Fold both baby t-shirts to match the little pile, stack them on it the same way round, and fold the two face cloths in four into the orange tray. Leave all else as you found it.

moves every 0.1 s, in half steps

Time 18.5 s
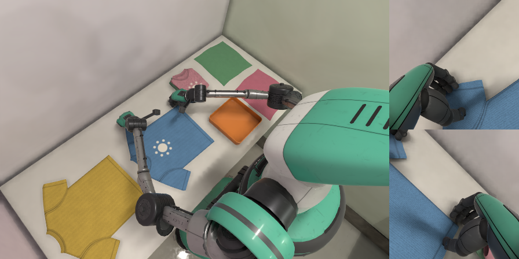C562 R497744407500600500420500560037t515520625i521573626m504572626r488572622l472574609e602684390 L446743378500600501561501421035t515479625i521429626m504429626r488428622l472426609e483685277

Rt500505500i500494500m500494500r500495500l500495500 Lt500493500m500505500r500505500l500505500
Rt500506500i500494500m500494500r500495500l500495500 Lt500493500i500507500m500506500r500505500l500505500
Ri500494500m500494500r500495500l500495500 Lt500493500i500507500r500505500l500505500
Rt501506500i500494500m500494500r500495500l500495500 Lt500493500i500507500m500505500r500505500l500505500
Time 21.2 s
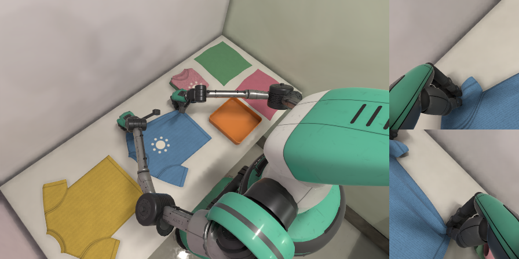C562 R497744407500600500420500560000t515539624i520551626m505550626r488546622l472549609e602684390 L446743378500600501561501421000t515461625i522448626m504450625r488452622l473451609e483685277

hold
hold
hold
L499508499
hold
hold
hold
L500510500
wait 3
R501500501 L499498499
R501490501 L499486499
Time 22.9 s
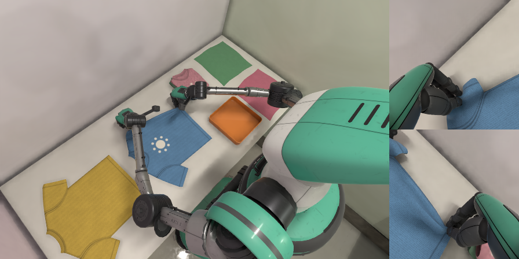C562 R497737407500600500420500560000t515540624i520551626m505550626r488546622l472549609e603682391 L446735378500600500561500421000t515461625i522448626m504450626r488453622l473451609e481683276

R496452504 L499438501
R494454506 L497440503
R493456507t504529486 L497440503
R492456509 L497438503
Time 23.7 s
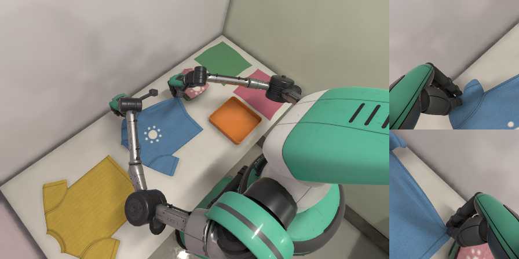C562 R494719410500600500420500560000t515540624i521551626m505550626r488546622l472549609e600677394 L444710379500600500561500421000t515461625i522448626m504450626r488453622l473451609e477676278

R489454512e487478510 L494440506
R489456512e487478510 L496438504
R488452513e486478509 L496438504
R487452510 L496438504
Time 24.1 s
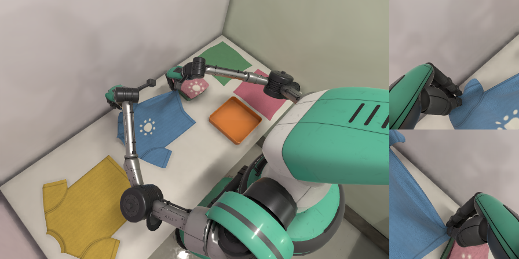C562 R492710413500600500420500560000t515540624i521551626m505550626r488546622l472549609e596673396 L443698381500600500561500421000t515461625i522448626m504450626r488453622l473451609e474671280

R489450512 L494438506
R489450512 L496438504
R488448513 L496440504
R488446513 L496440504
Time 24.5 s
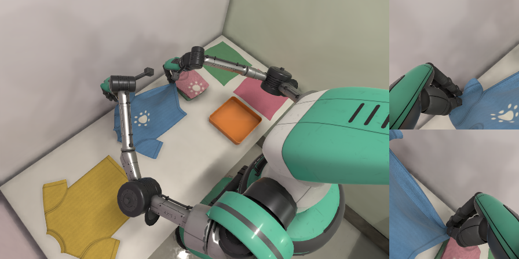C562 R489700415500600500420500560000t515540624i521551626m505550626r488546622l472549609e593669397 L442685382500600500561500421000t515460625i522448626m504450626r488453622l473451609e473665283

R486446514 L494438506
R486446514 L494438506
R486446514 L496438504
R486444514 L496438504
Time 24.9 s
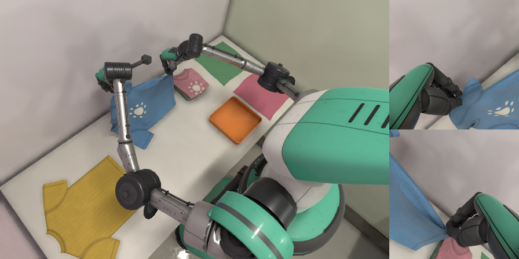C562 R486689418501600500420501560000t515540624i521551626m505550626r488546622l472549609e588664397 L441673383500600500561500421000t515460625i522448626m504450626r488453622l473451609e473659287

R486444514 L496438504
R485442516 L494438506
R485442516500500503500 L494440506
R485442516 L494440506
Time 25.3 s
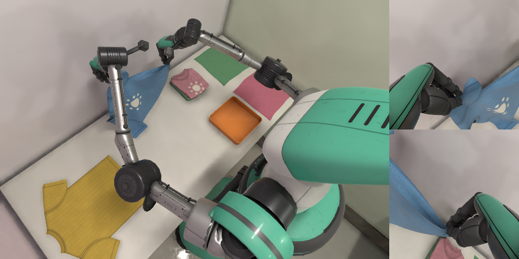C562 R483677421500600500420500560000t515540624i521551626m505550626r488546622l472549609e582657397 L440661384500600500561500421000t515460625i522448626m504450626r488453622l473451609e473651291

R485446516 L496444504
R486450514e479460499 L496448504
R490460510e484468499 L497458503
R494468509 L497468503
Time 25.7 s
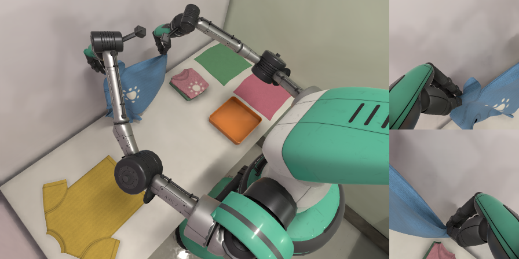C562 R480667424500600500420500560000t515541624i521551626m505550626r488546622l472549609e578650397 L439650385501600500561500421000t515460625i522448626m504450626r488453622l473451609e474644295

R496482504 L499482501
L500494500
hold
hold
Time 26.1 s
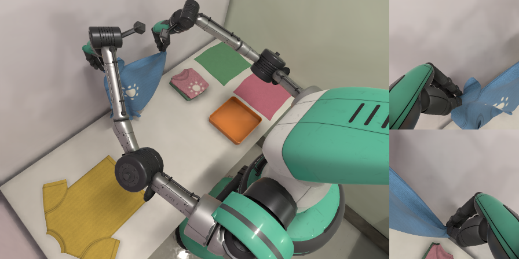C562 R479665425500600500420500560000t515541624i521551626m505550626r488546622l472549609e577649396 L439648385500600500561500421000t515460625i522448626m504450626r488453622l473451609e474642295

hold
hold
hold
hold
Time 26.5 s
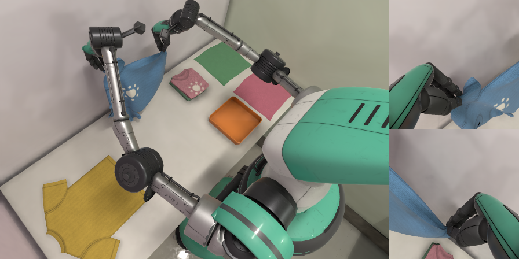C562 R479665425500600500420500560000t515541624i521551626m505550626r488546622l472549609e577649396 L439648385500600500561500421000t515460625i522448626m504450626r488453622l473451609e474642295

hold
hold
hold
hold
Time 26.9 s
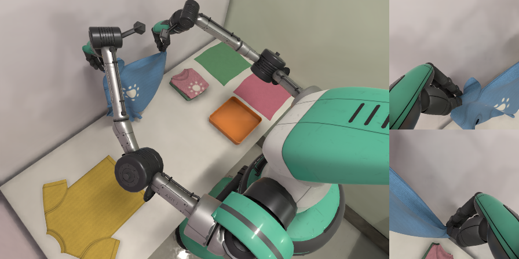C562 R479665425500600500420500560000t515541624i521551626m505550626r488546622l472549609e577649396 L439648385500600500561500421000t515460625i522448626m504450626r488453622l473451609e474643295

hold
hold
hold
hold
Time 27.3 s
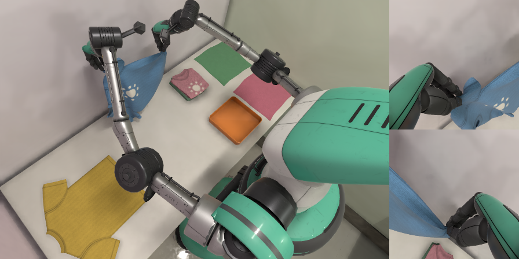C562 R479665425500600500420500560000t515541624i521551626m505550626r488546622l472549609e577649396 L439648385500600500561500421000t515460625i522448626m504450626r488453622l473451609e474643295

hold
hold
hold
hold
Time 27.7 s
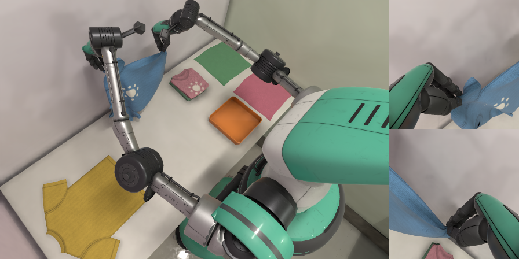C562 R479665425500600500420500560000t515541624i521551626m505550626r488546622l472549609e577649396 L439648385500600500561500421000t515460625i522448626m504450626r488453622l473451609e474643295

hold
hold
hold
hold
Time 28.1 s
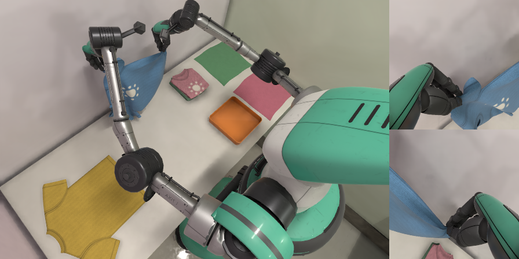C562 R479665425500600500420500560000t515541624i521551626m505550626r488546622l472549609e577649396 L439648385500600500561500421000t515460625i522448626m504450626r488453622l473451609e474643295

hold
hold
hold
hold
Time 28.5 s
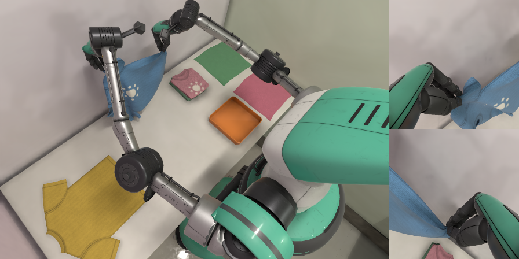C562 R479665425500600500420500560000t515541624i521551626m505550626r488546622l472549609e577649396 L439648385500600500561500421000t515460625i522448626m504450626r488453622l473451609e474643295

hold
hold
hold
hold
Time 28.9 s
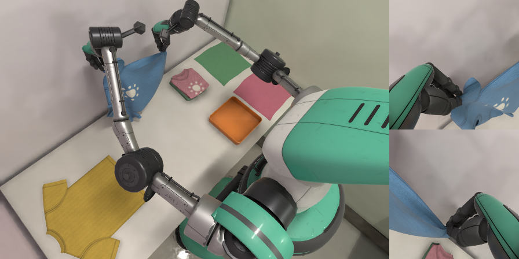C562 R479665425500600500420500560000t515541624i521551626m505550626r488546622l472549609e577649396 L439648385500600500561500421000t515460625i522448626m504450626r488453622l473451609e474643295

hold
hold
hold
hold
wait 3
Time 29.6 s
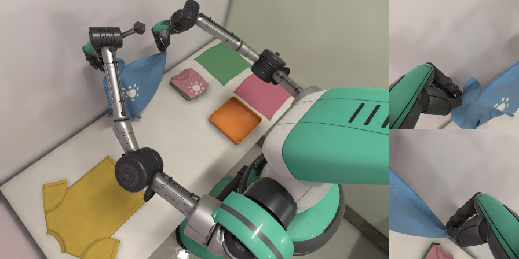C562 R479665425500600500420500560000t515541624i521551626m505550626r488546622l472549609e577649396 L439648385500600500561500421000t515460625i522448626m504450626r488453622l473451609e474643295

hold
hold
hold
R503508497 L503506497
R504518496 L507516493
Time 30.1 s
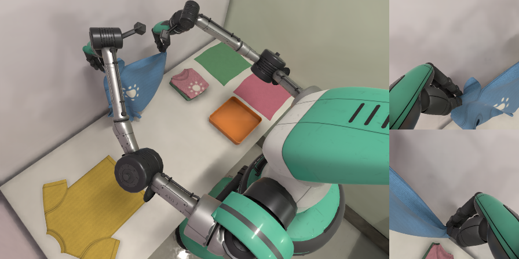C562 R480666424500600500420500560000t515541624i521551626m505550626r488546622l472549609e577649396 L439649385500600500561500421000t515460625i522448626m504450626r488453622l473451609e474643295

R506530494 L508528489499500501500
R508534491 L511536486
R511542488500498497500 L514540483e487532473
R512542487 L517542480
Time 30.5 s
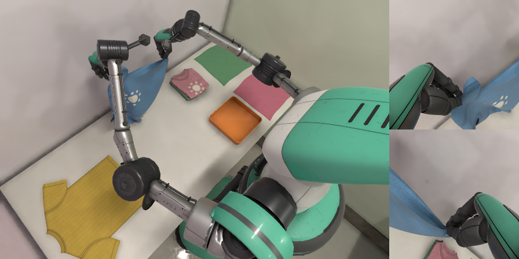C562 R481674423501600500419500559000t515541624i521551626m505550626r488546622l472549609e580654397 L442657382499600500561500421000t515460625i522448626m504450626r488453622l473451609e472649291

R512542484500500500500 L519542477
R514540483 L521540476501500501500
R518538481503500503500 L524538476
R519536480503500503500 L525536474504498501500
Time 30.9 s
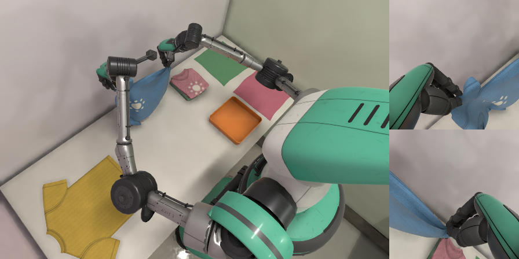C562 R484682419499600501420498559000t515541624i521551626m505550626r488546622l472549609e585660398 L446665377498600501561502421000t515460625i522448626m504450626r488453622l473451609e471657284

R521536478503500503500 L526536473
R522534477501500504500 L525534471503500503500
R522532477503500503500 L526534470503500503500
R524532476503500503500 L529534470503498503500
